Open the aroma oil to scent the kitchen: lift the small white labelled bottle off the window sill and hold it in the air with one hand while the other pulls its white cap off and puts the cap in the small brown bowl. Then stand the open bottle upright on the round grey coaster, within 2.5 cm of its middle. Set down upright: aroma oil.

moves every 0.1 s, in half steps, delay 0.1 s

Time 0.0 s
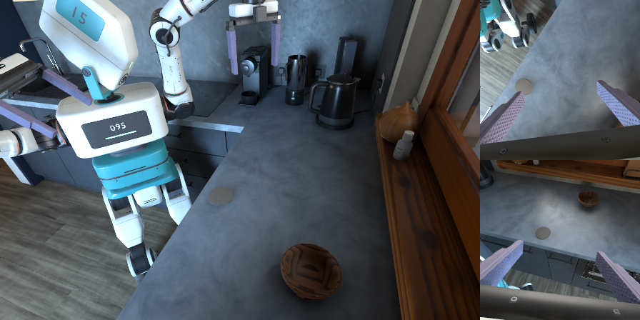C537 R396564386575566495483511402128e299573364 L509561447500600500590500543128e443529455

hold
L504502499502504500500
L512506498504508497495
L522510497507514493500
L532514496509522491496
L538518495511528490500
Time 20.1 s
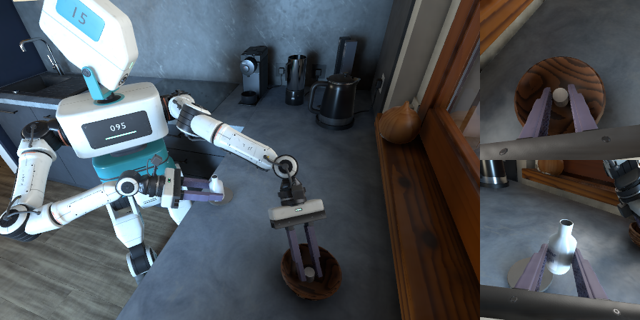C537 R477638393592534517518500402041e344628360 L534649327515571431402500479029e461584412

hold
hold
hold
hold
hold
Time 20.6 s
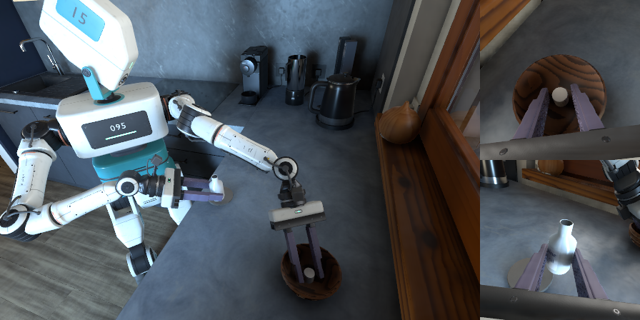C537 R477637393592534517518500402041e344628360 L534650327515571431402500479039e462584412

hold
hold
R500504514 L500484500
R498510531 L500464502
R497516549 L498440512
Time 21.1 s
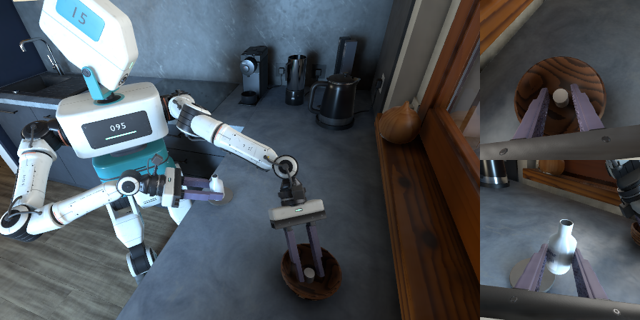C537 R477638395592534517518500402041e344629361 L534648327515571431402500479039e461584412

R494522557 L493424525500500500515
R496532545 L489416538
R497540523e498528514 L489420548500500500533
R499534510 L491432548
R500522502 L490446542502502500527
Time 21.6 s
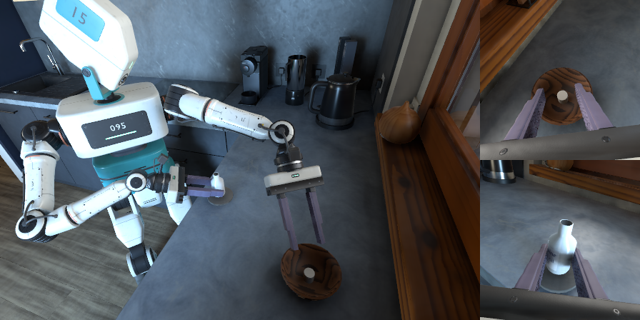C537 R476646405592534517518500402041e346639366 L532627336516570430402500478064e455570415

R500512500 L492462531
L497474519
L499488508
hold
L500502500
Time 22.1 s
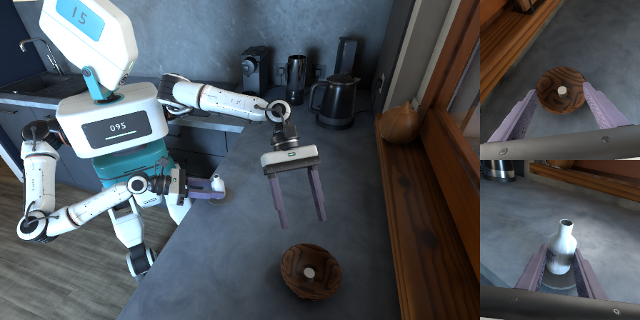C537 R476648405593534517518500402041e345640367 L530619342515571431402500479080e451564417

hold
R500504500500500500534
L500500500
hold
hold
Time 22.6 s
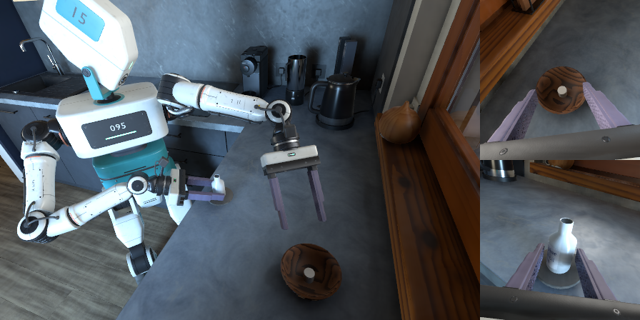C537 R476649405593534517518500402066e345641367 L530619342515571431402500479080e451564417

hold
hold
R498498498
R488496498
R473490494
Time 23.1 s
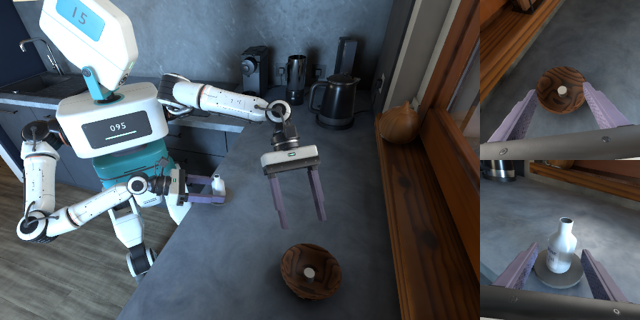C537 R476648405593534517518500402075e345640367 L530619342515571431402500479080e451564417

R454482492
R440474490
R434464487e442474478
R434458487e442464476
R442460490
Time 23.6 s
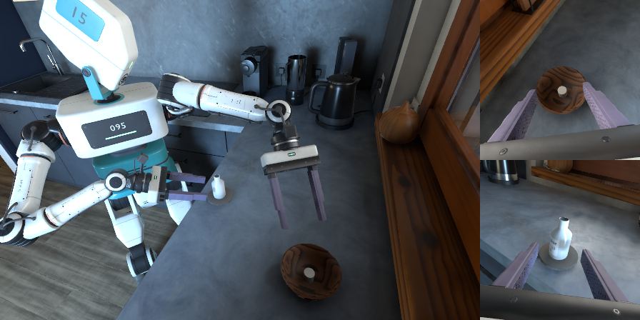C537 R461641402593534517518500402075e333638363 L530619342515571431402500479080e451563417

R454466492
R467476495
R479484495
R490492497
hold
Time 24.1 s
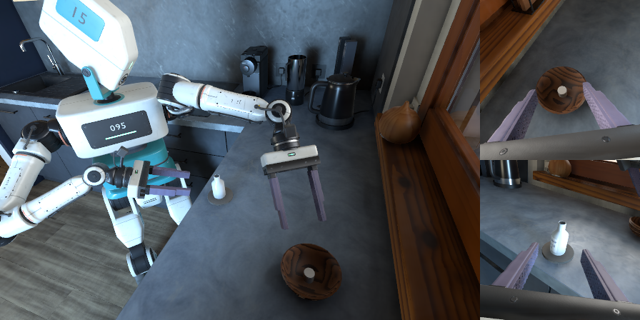C537 R451634401593534517518500402075e323632360 L530619342515571431402500479080e451564417

hold
hold
hold
hold
hold
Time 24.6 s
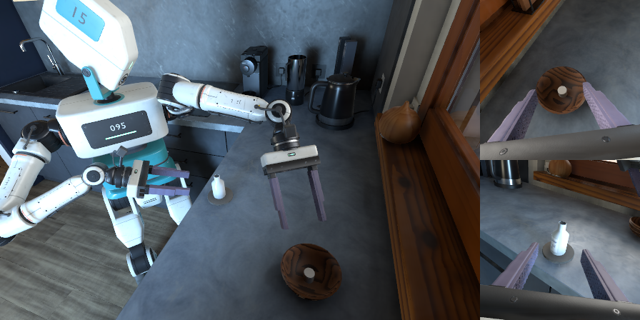C537 R451634401593534517518500402075e322631359 L530619342515571431402500479080e451564417

hold
hold
hold
hold
hold
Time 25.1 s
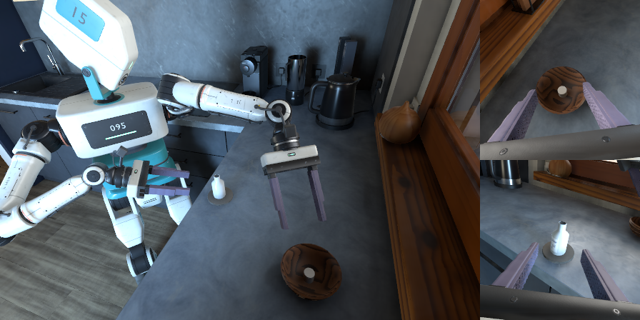C537 R451634401593534517518500402075e322631359 L530619342515571431402500479080e451564417

done
